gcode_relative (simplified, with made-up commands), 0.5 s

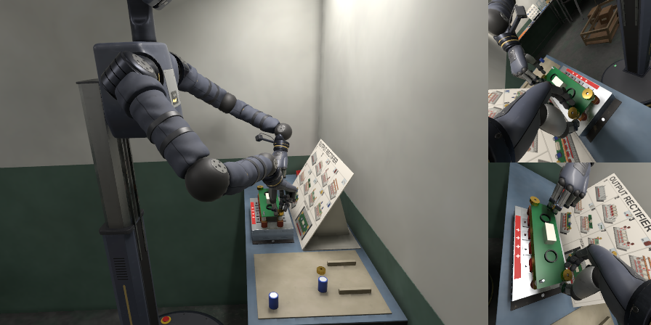R 451 -32 958, 0 -2 -100, 59 81 -2, 30, tips 15 24 124, 24 69 125, 6 69 125, -10 40 62, -22 39 57. L 446 185 962, 0 0 -100, 32 95 0, 30, tips 15 -24 124, 24 -69 125, 6 -69 125, -10 -39 62, -21 -40 56. Base. Camera 369 -1039 1475, -3 95 -32, 100 2 -4

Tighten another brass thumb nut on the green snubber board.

T1 G91 G1 X1.8 Y-0.9 Z0.1 A0.1 B-0.1 C39.3 S30.0
T1 M100 (ring) 0.2 -0.5 3.8
T1 M100 (little) -0.4 -0.1 1.4
T2 G91 G1 X-0.7 Y-0.5 Z-0.1 A0.4 B0.2 C37.7 S29.7
T2 M100 (ring) 0.1 -1.4 1.8
T2 M100 (little) -0.3 0.5 1.0
